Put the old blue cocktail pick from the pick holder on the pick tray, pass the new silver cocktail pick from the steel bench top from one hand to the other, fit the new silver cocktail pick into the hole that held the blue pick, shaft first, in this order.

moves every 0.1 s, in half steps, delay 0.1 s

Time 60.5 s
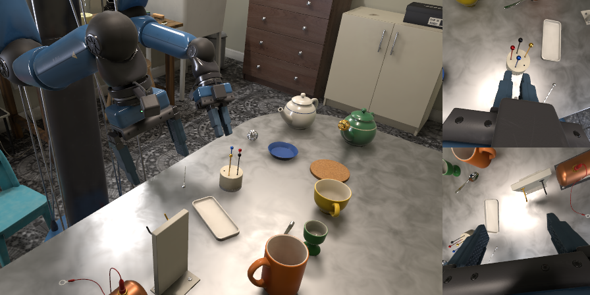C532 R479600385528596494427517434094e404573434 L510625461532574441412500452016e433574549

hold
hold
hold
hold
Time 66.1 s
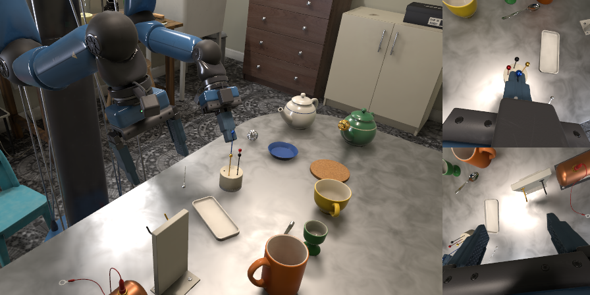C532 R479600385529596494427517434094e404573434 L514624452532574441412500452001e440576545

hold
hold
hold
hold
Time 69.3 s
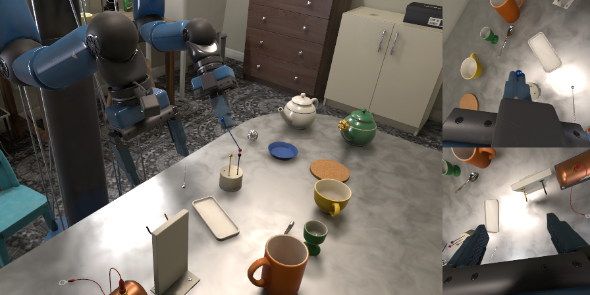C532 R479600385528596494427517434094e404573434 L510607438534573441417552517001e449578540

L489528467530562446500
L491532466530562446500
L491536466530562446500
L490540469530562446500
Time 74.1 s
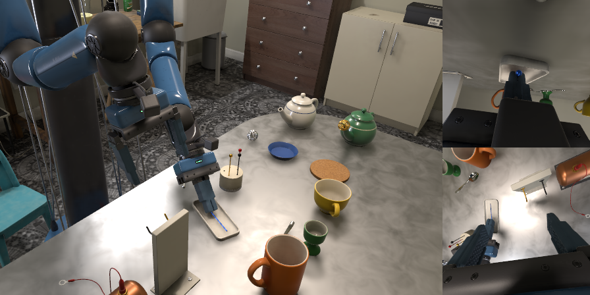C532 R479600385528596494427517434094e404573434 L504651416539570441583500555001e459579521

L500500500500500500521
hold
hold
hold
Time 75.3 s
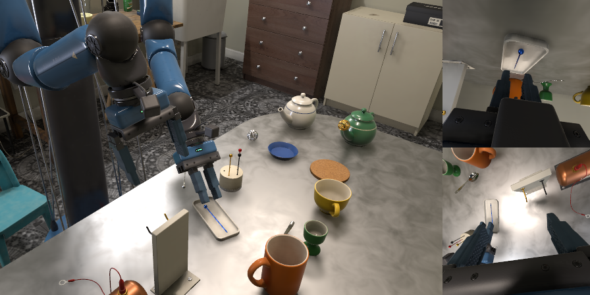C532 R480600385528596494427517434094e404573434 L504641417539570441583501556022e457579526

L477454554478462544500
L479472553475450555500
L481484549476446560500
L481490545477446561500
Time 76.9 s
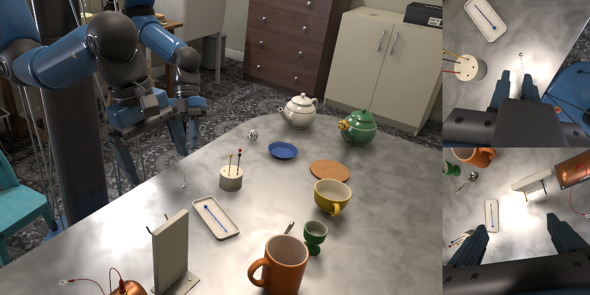C532 R479600385529596494427517434094e404573434 L486635457507582444404522520022e437573555

L493544507501470525500
L497528502501484513500
hold
L500500500
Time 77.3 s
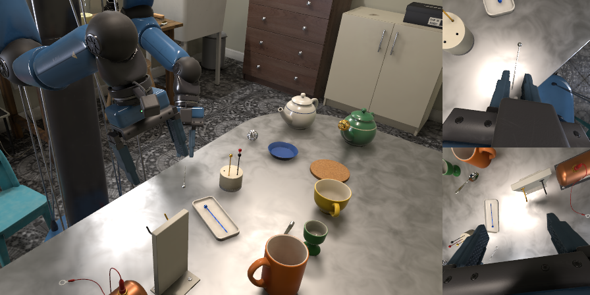C532 R479600385528596494427517434094e404573434 L484643460503584445400500494022e437573554

hold
hold
hold
hold
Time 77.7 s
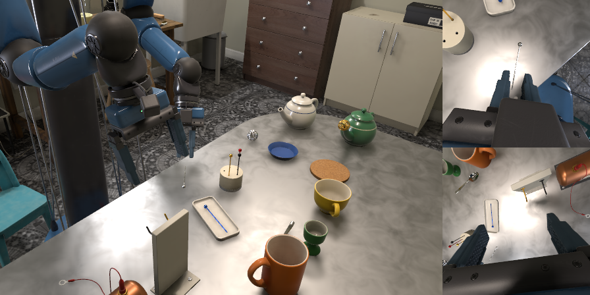C532 R479600385529596494427517434094e404573434 L484643460503584446400500494022e437573554

hold
hold
hold
hold
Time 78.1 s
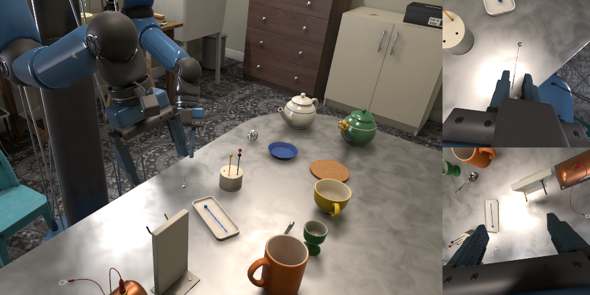C532 R479600385528596494427517434094e404573434 L484643460503584446400500494022e437573554

hold
hold
hold
hold
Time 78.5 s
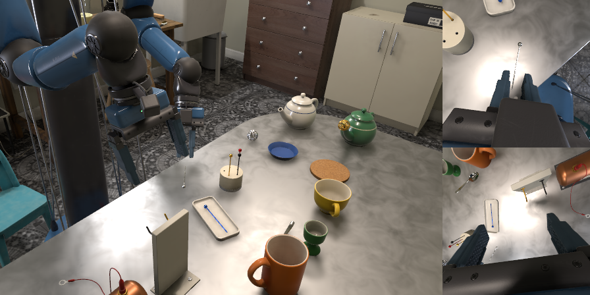C532 R479600385529596494427517434094e404573434 L484643460503584446400500494022e437573554

hold
hold
hold
hold
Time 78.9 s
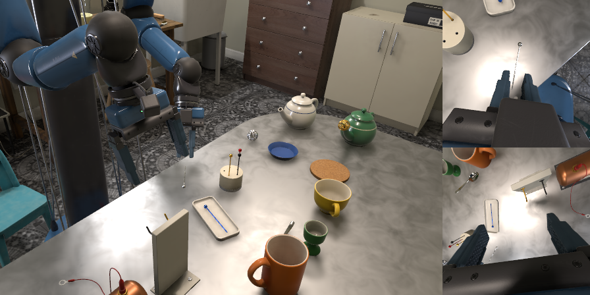C532 R479600385528596494427517434094e404573434 L484643460503584446400500494022e437573554

hold
hold
hold
hold
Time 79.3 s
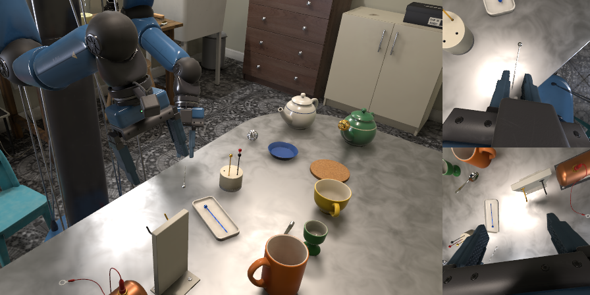C532 R479600385528596494427517434094e404573434 L484643460503584446400500494022e437573554

hold
hold
hold
hold
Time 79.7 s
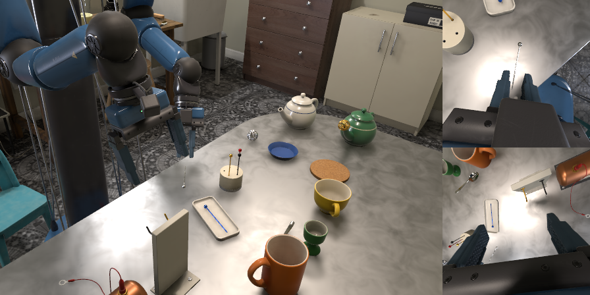C532 R479600385528596494427517434094e404573434 L484643460503584446400500494022e437573554

hold
hold
hold
hold
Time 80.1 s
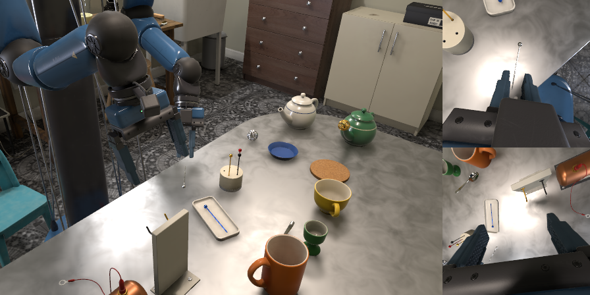C532 R479600385528596494427517434094e404573434 L484643460503584446400500494022e437573554

R500498500500500500460 L500516496
R500498500500500500460 L499532491
R500500500500500500460 L501532490501502497500
R500500500500500500460 L502526492
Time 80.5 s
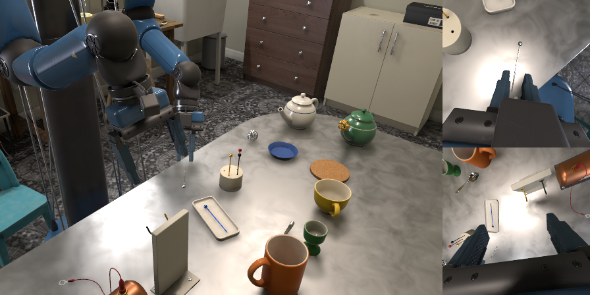C532 R479599385528596494427517434086e404573434 L484647459503584446400500494022e439574553

R500500500500500500460 L500520496500500500500
R498500501500500500465 L500514496
L501512497
L501508497
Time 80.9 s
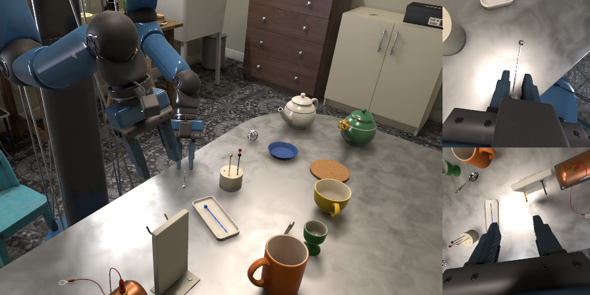C532 R479600385528596494427517434046e404573434 L484652457503584446400500495022e440575551

L499504498
hold
R502500499
hold
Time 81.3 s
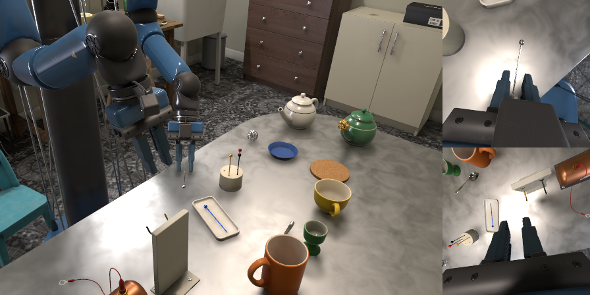C532 R479600386528596494427517434022e404573434 L484653457503584446400501495022e441575551

hold
hold
hold
hold
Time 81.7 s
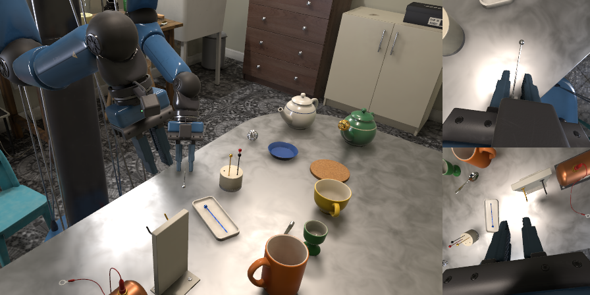C532 R479600386528596494427517434022e404573434 L484653457503584446400500495022e441575551

hold
hold
hold
hold
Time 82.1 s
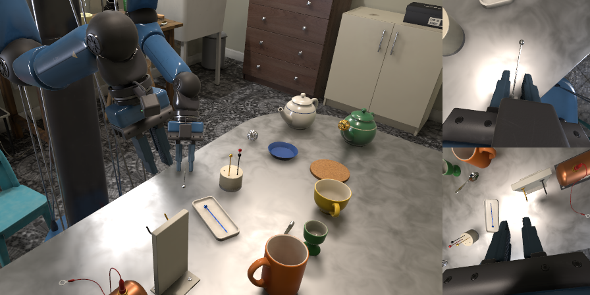C532 R479600386528596494427517434022e404573434 L484653457503584446400500495022e441575551

hold
hold
hold
hold
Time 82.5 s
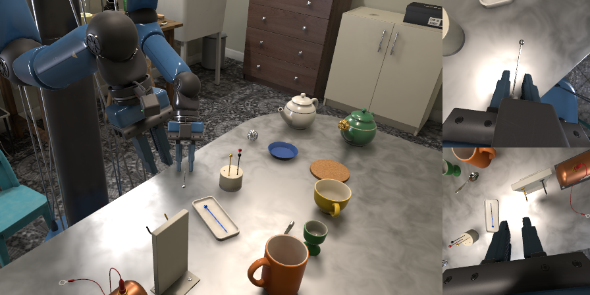C532 R479600386528596494427517434022e404573434 L484653457503584446400501495022e441575551

hold
L499502498500500500478
hold
hold
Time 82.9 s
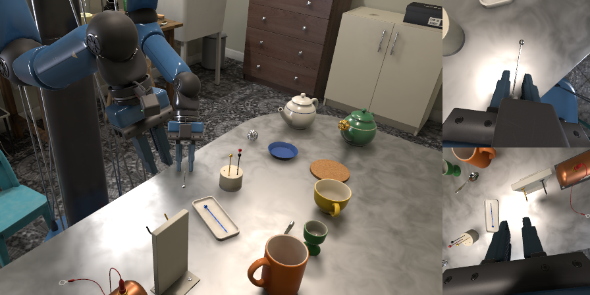C532 R479600386528596494427517434022e404573434 L484653457503584446400501495022e441575551

hold
hold
hold
hold
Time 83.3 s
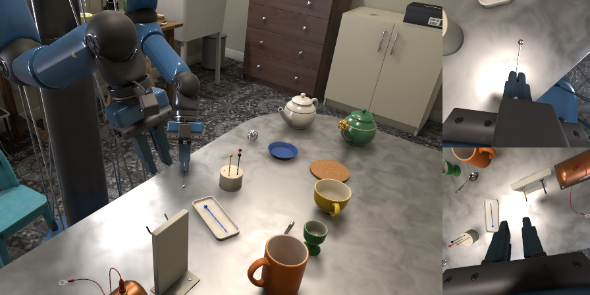C532 R479599386529596494427517434022e404573434 L484653457503584446400500495001e441575551

R504506514507514496500 L501498502
R508514535515536491500 L501492502
R508518544527556486500 L500486500
R509514541537570484500 L498482501
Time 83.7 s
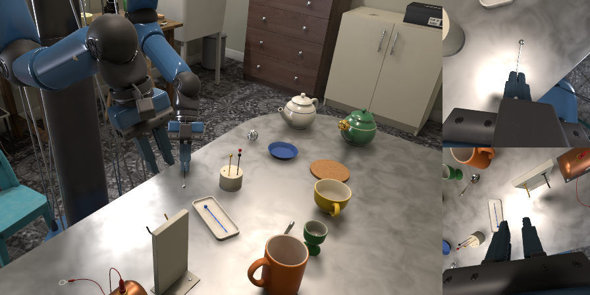C532 R480601389531595495420523445022e402574436 L485652457503584446400500495001e441575551

R507512538544576487500 L500480500
R508512535548576490500 L501480497497500499500
R509512534552574494500 L501478494494498499500
R508512535557574498500 L503478493491496501500
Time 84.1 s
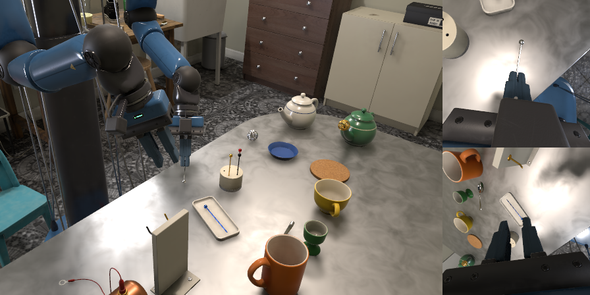C532 R482604398540591505409540506022e397576440 L484648457504584445400501495001e440575552

R508512535558572502500 L505476492488494500500
R508512535559568508500 L507476489487494498500
R506512536562566513500 L508476486487494498500
R508514535563566518500 L511476484486494499500
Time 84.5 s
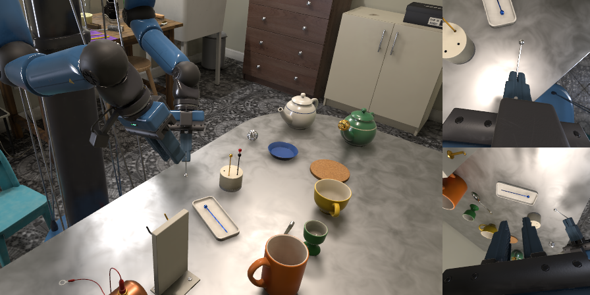C532 R484607406546586521429522567022e396576441 L485643455506579439400501491001e438574554

R509514534562562525500 L512476481486494499500
R508514532563560529500 L511478479485494498500
R508514532561558535500 L511478479485494498500
R507514534560556541500 L510478482487494498500
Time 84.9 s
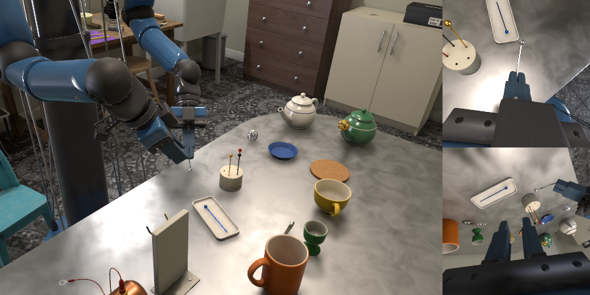C532 R486610414545581539470473592022e397576439 L488638451510572431401500486001e438574554

R508514532557552547500 L510478482487494498500
R509516530556550553500 L510480482487496498500
R508518532552548557500 L509482485490496499500
R510522536547546558500 L508482486493496500500
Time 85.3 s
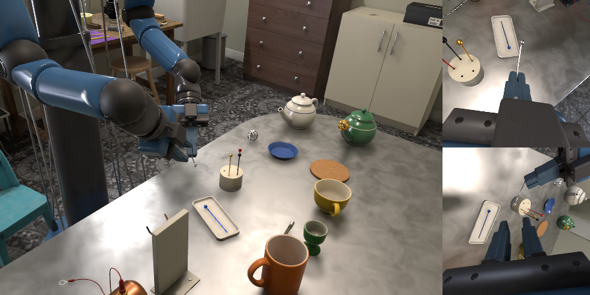C532 R488614421537574556523434571022e402574436 L490633447514564425402500482001e438574554

R512528539537536548500 L508482486
R513532541523522533500 L507484489497500499500
R509524530510510517500 L503488493
R505508511503504505500
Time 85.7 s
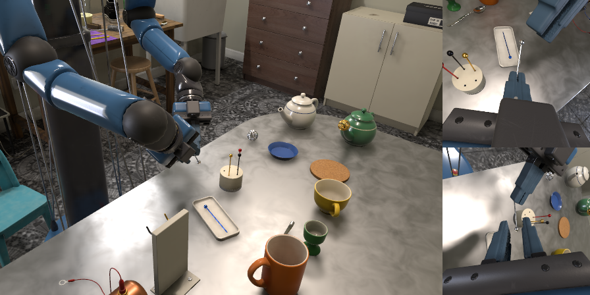C532 R490620429527568568564434541022e408571434 L492629444515562423402500480001e439574553

hold
hold
R499500498
hold
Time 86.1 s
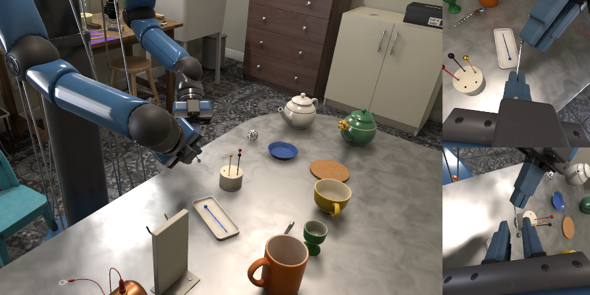C532 R491621431527568568566435538022e409571434 L492629443515561422402500480001e439574553

hold
hold
hold
hold
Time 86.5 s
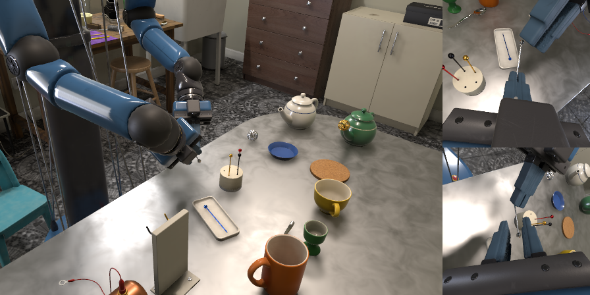C532 R491621431527568568566435539022e409571434 L492629443515561422402500480001e439574553

hold
hold
hold
hold
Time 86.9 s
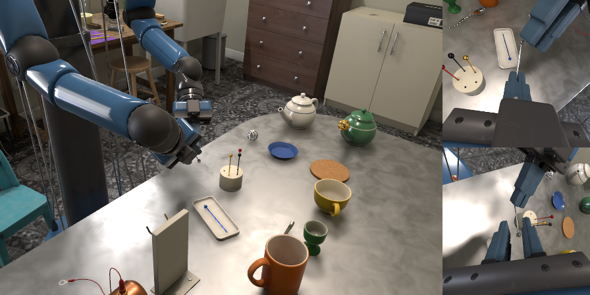C532 R491621431527568568566435539022e409571434 L492629443515561423402500480001e439574553

hold
hold
hold
hold
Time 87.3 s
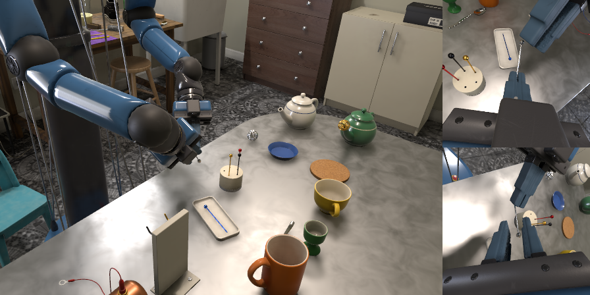C532 R491621431527568568566435539022e409571434 L492629443515561422402500480001e439574553

hold
hold
hold
hold
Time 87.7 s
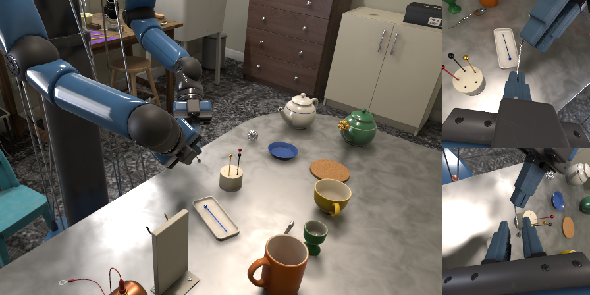C532 R491621431527568568566435539022e409571434 L492629443515561422402500480001e439574553

R504512514
R509524525
R509524525
R506516517498500501500
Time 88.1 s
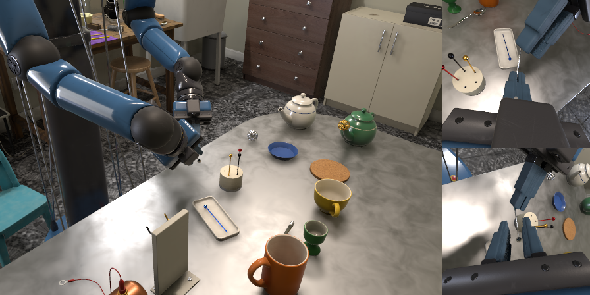C532 R492624433527568568566435539022e409571435 L492629443515561423402500480001e439574553

R504508510
hold
hold
hold
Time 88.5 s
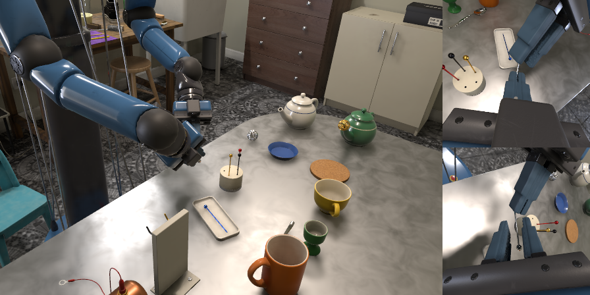C532 R493626436526569568566436539022e409571436 L492629443515561422402500480001e439574553

hold
hold
hold
R500500500500500500478
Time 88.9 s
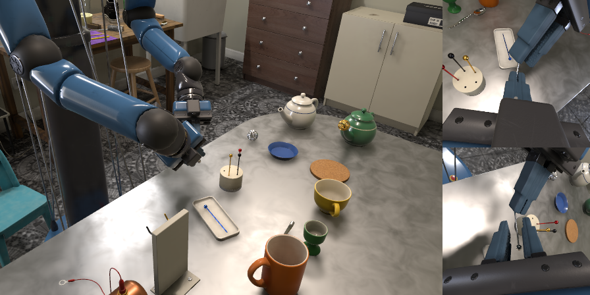C532 R493626436527569568566436539022e409571436 L492629443515561422402500480001e439574553

hold
hold
hold
hold
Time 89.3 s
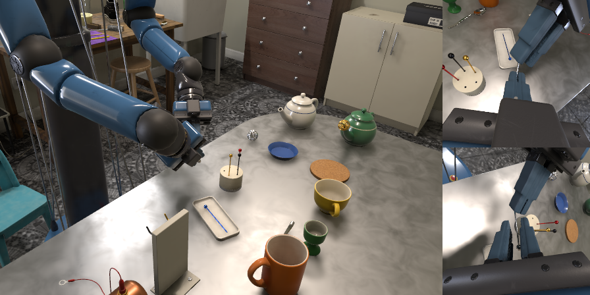C532 R493626436527569568566436539009e409571436 L492629443515561422402500480001e439574553

hold
hold
hold
hold
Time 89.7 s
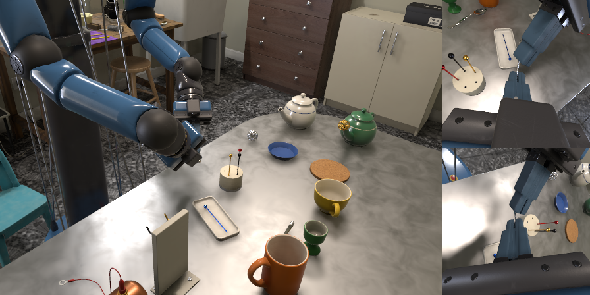C532 R493626436527569568566436539001e409571436 L492629443515561422402500480001e439574553

hold
hold
hold
hold
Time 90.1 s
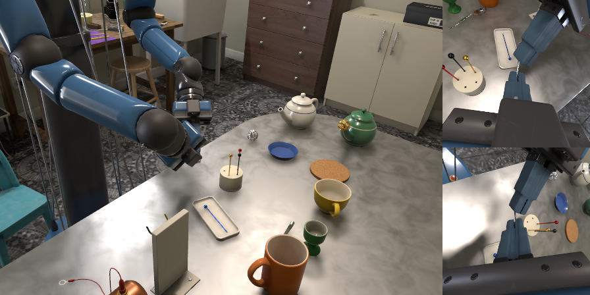C532 R493626436527568568566436539001e409571436 L492629443515561422402500480001e439574553

L500500500502500499500
hold
hold
hold
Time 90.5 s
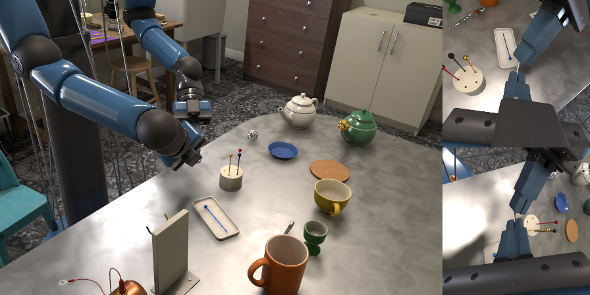C532 R493626436527569568566436539001e409571436 L492629443516562423402500480001e439574553

hold
hold
hold
hold
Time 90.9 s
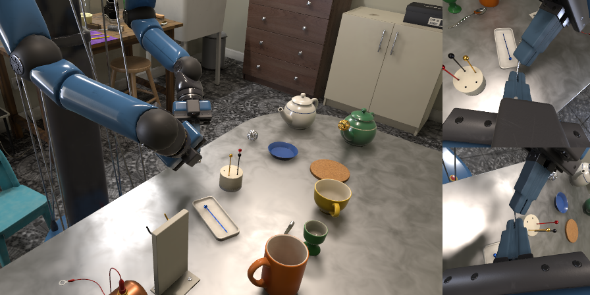C532 R493626436527569568566436539001e409571436 L492629443516562423402500480001e439574553

hold
hold
hold
hold
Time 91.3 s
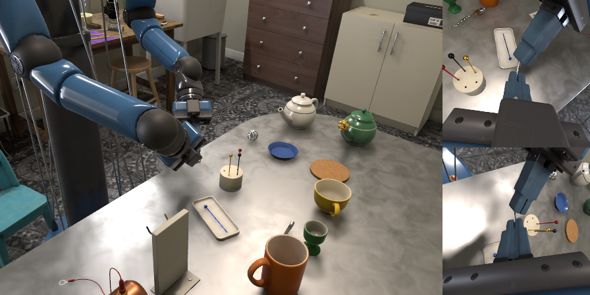C532 R493626436527569568566436539001e409571436 L492629443516562423402500480001e439574553

hold
hold
hold
hold
